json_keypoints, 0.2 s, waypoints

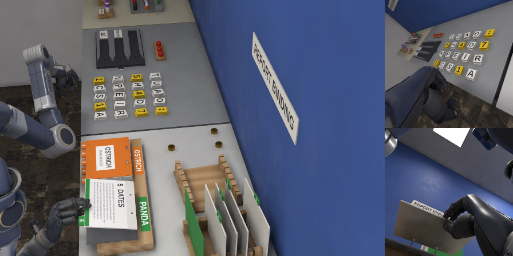R 313 0 959, 99 -7 13, -14 -4 99, 0, tips 14 41 123, 24 54 125, 4 54 125, -10 43 56, -22 42 51. L 400 559 997, 0 -1 -100, -76 -65 0, 17, tips 17 -24 106, 17 -70 107, 6 -44 74, -10 -40 66, -22 -40 59. Base. Camera 105 -1282 2135, 32 75 -58, 92 -39 0
{"right": {"points": [194.5, 8.9, 943.1, 314.4, 0.7, 949.3, 311.7, -0.1, 969.1], "thumb": [13.8, 40.5, 123.5], "index": [24.1, 53.8, 125.1], "middle": [4.5, 54.3, 125.1], "ring": [-10.2, 42.7, 55.5], "little": [-21.7, 41.5, 50.5]}, "left": {"points": [400.6, 559.7, 1116.9, 386.3, 547.1, 996.9, 414.7, 571.1, 996.8], "thumb": [16.9, -24.4, 106.2], "index": [16.9, -69.5, 107.4], "middle": [6.3, -43.7, 74.1], "ring": [-10.0, -40.2, 65.8], "little": [-21.7, -39.6, 59.1]}, "base": [0.0, 0.0, 0.000]}

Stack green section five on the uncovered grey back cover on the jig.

{"right": {"points": [194.5, 8.3, 939.1, 314.5, 0.5, 944.8, 311.9, -0.4, 964.6], "thumb": [16.6, 61.4, 114.6], "index": [21.2, 42.3, 120.2], "middle": [4.9, 42.9, 118.6], "ring": [-10.3, 43.0, 55.2], "little": [-21.0, 40.8, 51.0]}, "left": {"points": [400.2, 559.5, 1117.1, 385.9, 546.9, 997.2, 414.3, 570.9, 997.1], "thumb": [16.6, -24.7, 106.2], "index": [16.8, -69.4, 107.5], "middle": [6.3, -43.5, 73.4], "ring": [-10.1, -40.4, 65.4], "little": [-21.5, -39.6, 59.2]}, "base": [0.1, 0.1, 0.000]}
